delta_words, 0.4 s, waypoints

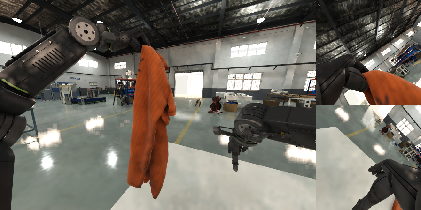R 274 261 343, 0 100 0, 47 0 88, 81, tips 13 -10 103, 18 89 104, 3 90 105, -11 90 102, -24 88 86. L -29 -126 424, 68 52 51, -43 85 -30, 0, tips 13 -31 105, 18 -44 106, 2 -42 106, -10 -38 103, -24 -40 92. Base. Head 28 10. Camera 1419, 0 18 98, 100 0 0

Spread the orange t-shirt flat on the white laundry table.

R right 0 L down 8 near 26 cw 15 tipleft 1t506461476i497525487m502513493r500499500l500500500 B500500500
